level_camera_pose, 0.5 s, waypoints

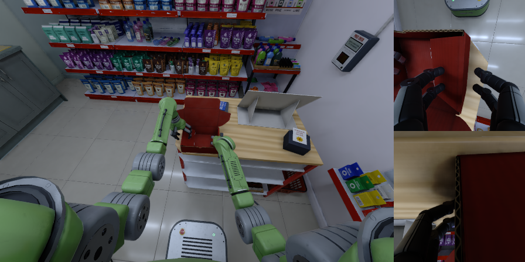R 142 736 508, 4 75 66, -100 -1 7, 3, tips 19 -5 144, 18 14 143, -18 15 143, -18 -4 144. L -84 695 511, 24 97 -1, -97 24 5, 56, tips 18 36 146, 18 -36 146, -18 -37 147, -18 36 146. Base. Head 5 52. Camera 1622, 0 79 62, 100 0 0
R535684377504575566400499507003t500500500i500500500m500500500r500500500 L479674378524597499403524505056t500500500i500500500m500500500r500500500 B500500500 E500500

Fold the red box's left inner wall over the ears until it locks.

R536684377505574567400499508000t500519488i500475487m500474486r500527482 L478677378514599499401514505055i500500501m500501500r500500501 B501500500
